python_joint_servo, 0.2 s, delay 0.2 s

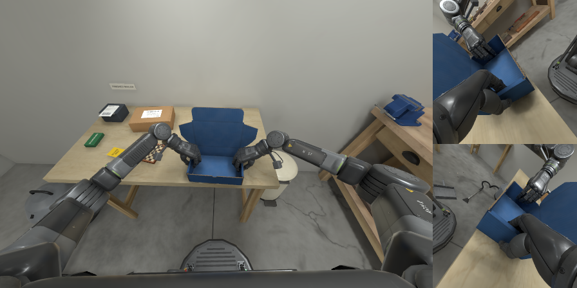R joints 56 44 -75 88 -79 54 121, 442 -128 890, 0 7 -100, 4 100 7, 3, tips 17 40 122, 25 58 125, 4 58 123, -12 58 120, -28 58 108. L joints 45 29 -48 81 82 -78 -62, 460 107 901, -1 -1 -100, 9 100 -1, 4, tips 16 -35 124, 23 -54 126, 5 -55 125, -12 -55 122, -28 -55 110. Torso joints 390. Base. Head -1 48. Camera 71 -2 1480, 67 -1 -74, -2 -100 0
right.servo_j([0.985, 0.764, -1.312, 1.535, -1.373, 0.942, 2.108])
right.gripper.move(0.003)
right.move_thumb(0.017, 0.040, 0.122)
right.move_index(0.025, 0.058, 0.125)
right.move_middle(0.004, 0.058, 0.123)
right.move_ring(-0.012, 0.058, 0.120)
right.move_little(-0.028, 0.058, 0.108)
left.servo_j([0.786, 0.510, -0.838, 1.413, 1.440, -1.369, -1.082])
left.gripper.move(0.004)
left.move_thumb(0.016, -0.035, 0.124)
left.move_index(0.023, -0.054, 0.126)
left.move_middle(0.005, -0.055, 0.125)
left.move_ring(-0.012, -0.055, 0.122)
left.move_little(-0.028, -0.055, 0.110)
torso.move(0.390)
base.move(0.000, 0.000, 0.000)
head.move(-0.018, 0.837)

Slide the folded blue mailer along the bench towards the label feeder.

right.servo_j([1.022, 0.672, -1.285, 1.343, -1.311, 1.030, 1.970])
right.gripper.move(0.000)
right.move_thumb(0.016, 0.063, 0.111)
right.move_index(0.020, 0.038, 0.116)
right.move_middle(0.005, 0.050, 0.119)
right.move_ring(-0.011, 0.056, 0.119)
right.move_little(-0.027, 0.058, 0.108)
left.servo_j([0.839, 0.453, -0.833, 1.278, 1.430, -1.363, -1.121])
left.gripper.move(0.000)
left.move_thumb(0.020, -0.069, 0.107)
left.move_index(0.020, -0.033, 0.117)
left.move_middle(0.005, -0.047, 0.120)
left.move_ring(-0.011, -0.050, 0.120)
left.move_little(-0.027, -0.051, 0.109)
